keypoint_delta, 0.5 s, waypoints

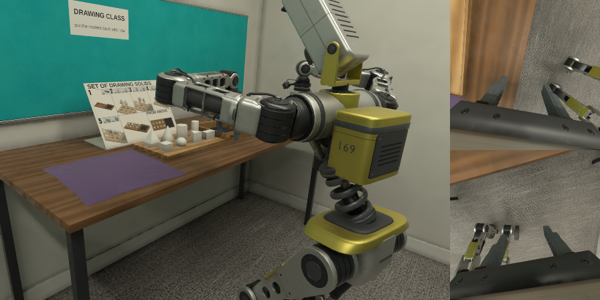R 320 264 1290, 0 100 1, 62 -1 78, 71. L 27 304 1146, 6 98 18, 78 7 -63, 69. Base. Camera 437, 2 31 95, 100 -5 0

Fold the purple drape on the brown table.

R501501500499500500499500500 L500500501500500500500500500 B438496557
